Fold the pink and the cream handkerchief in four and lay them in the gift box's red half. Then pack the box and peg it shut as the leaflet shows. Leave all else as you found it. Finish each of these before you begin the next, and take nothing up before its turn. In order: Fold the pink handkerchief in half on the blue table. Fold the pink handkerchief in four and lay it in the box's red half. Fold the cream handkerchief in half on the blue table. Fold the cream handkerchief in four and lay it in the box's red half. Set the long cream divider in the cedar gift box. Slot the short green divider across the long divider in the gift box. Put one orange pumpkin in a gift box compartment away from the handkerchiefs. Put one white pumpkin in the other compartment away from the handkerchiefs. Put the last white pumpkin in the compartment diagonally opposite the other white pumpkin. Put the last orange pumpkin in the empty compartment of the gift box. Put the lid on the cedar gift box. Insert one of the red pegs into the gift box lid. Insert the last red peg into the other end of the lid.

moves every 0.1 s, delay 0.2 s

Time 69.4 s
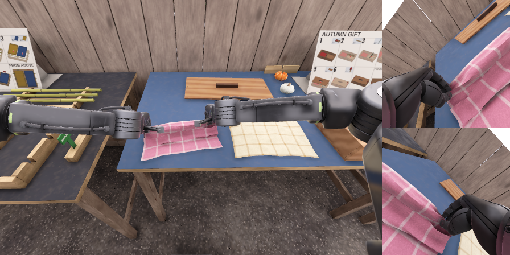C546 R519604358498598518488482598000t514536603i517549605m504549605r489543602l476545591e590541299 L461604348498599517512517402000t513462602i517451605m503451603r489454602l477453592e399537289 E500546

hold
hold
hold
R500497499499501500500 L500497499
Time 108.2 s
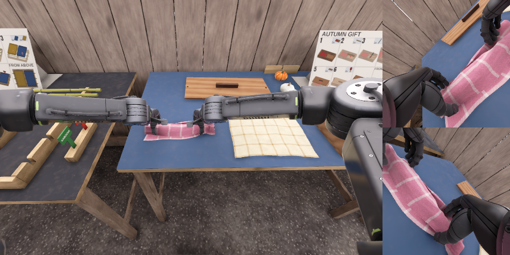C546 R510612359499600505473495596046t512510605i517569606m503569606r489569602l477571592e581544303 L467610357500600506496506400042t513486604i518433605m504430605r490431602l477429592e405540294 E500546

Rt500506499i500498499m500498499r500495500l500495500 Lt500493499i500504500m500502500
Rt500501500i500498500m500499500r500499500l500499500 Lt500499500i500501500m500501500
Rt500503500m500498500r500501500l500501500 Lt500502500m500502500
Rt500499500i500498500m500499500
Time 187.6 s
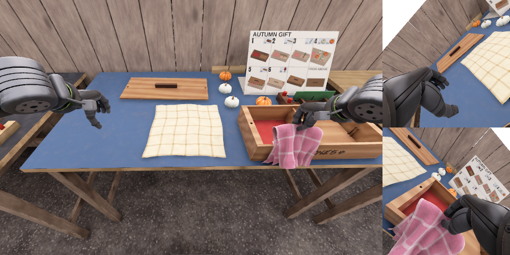C546 R586588339500600499497501600000t512538602i517549605m503550605r489545602l477546592e631545254 L441575336500600509501509400046t512490604i518432606m503432605r489431602l477430592e381536262 E500546

R499510517
R499509515
R499508513
R500507511
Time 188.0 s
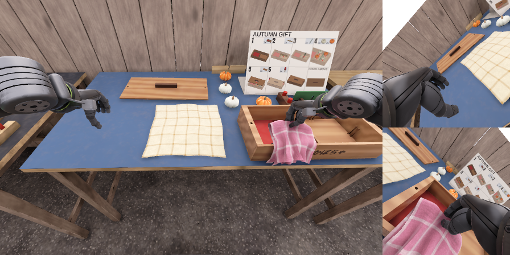C546 R585591345500600499497501600000t512538602i517549605m503550605r489545602l477546592e629543260 L441575336500600509501509400046t512490604i518432606m503432605r489431602l477430592e381536262 E500546

R500505508
R500503505
R500502503
hold
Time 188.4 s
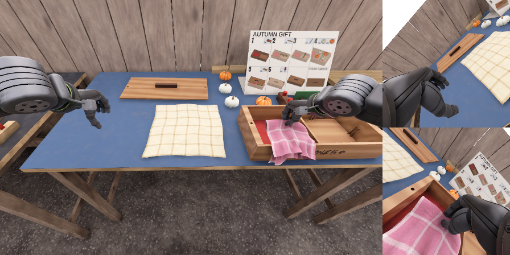C546 R585594349500600500497500600000t512538602i517549605m503550605r489545602l477546592e628542263 L441575336500600509501509400046t512490604i518432606m503432605r489431602l477430592e381536262 E500546

R500500500
hold
hold
hold
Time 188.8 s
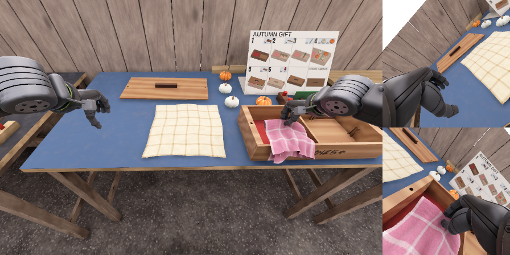C546 R585594349500600500497500600000t512538602i517549605m503550605r489545602l477546592e628542263 L441575336500600509501509400046t512490604i518432606m503432605r489431602l477430592e381536262 E500546

hold
R499499499
R498499499
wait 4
R500500500
R500501500
R500503501
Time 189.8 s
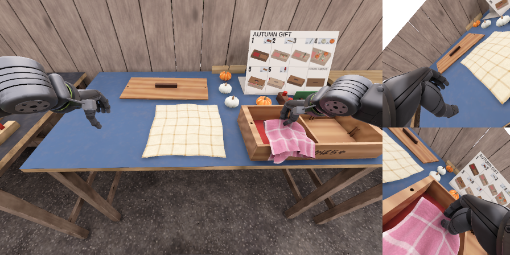C546 R585594350500600500497500600000t512538602i517549605m503550605r489545602l477546592e628542264 L441575336500600509501509400046t512490604i518432606m503432605r489431602l477430592e381536262 E500546

R500504502
R499505503
R499505503
R499505503
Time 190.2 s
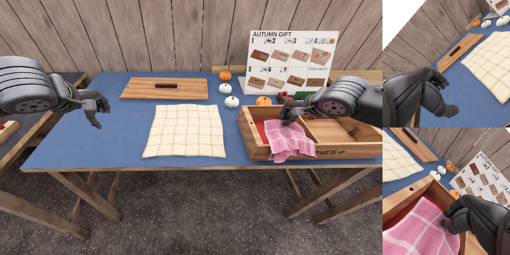C546 R585596350500600500497500600000t512538602i517549605m503550605r489545602l477546592e628542265 L441575336500600509501509400046t512490604i518432606m503432605r489431602l477430592e381536262 E500546

R500505503
R500505503
R500505503
R499505503
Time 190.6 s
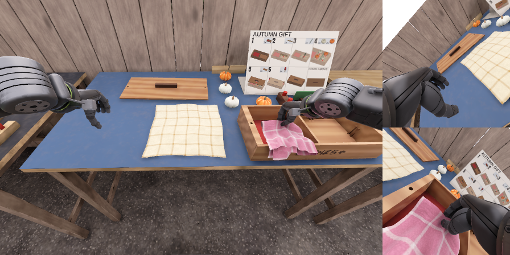C546 R585598352500600500497500600000t512538602i517549605m503550605r489545602l477546592e627542266 L441575336500600509501509400046t512490604i518432606m503432605r489431602l477430592e381536262 E500546

R499505503
R499505504
R499505504
R499505504
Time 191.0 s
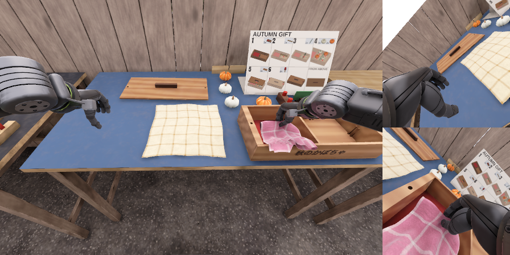C546 R584600353500600500497500600000t512538602i517549605m503550605r489545602l477546592e627543268 L441575336500600509501509400046t512490604i518432606m503432605r489431602l477430592e381536262 E500546

R500505503
R500505503
R500504503
R499504504
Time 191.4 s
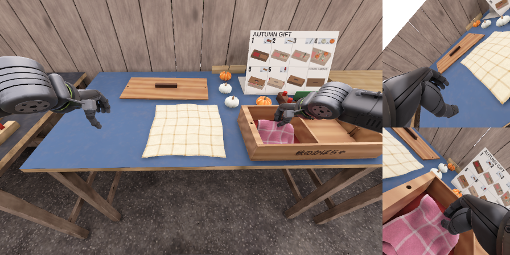C546 R584602355500600500497500600000t512538602i517549605m503550605r489545602l477546592e626543269 L441575336500600509501509400046t512490604i518432606m503432605r489431602l477430592e381536262 E500546

R499504504501500500500
R499505504
R500505504
R500504504
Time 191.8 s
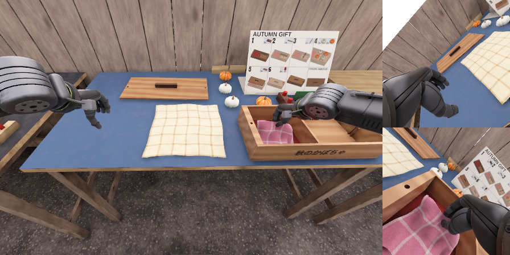C546 R584604357500600500497500600000t512538602i517549605m503550605r489545602l477546592e625543271 L441575336500600509501509400046t512490604i518432606m503432605r489431602l477430592e381536262 E500546

R500504504
R499504504
R499504504
R499504504
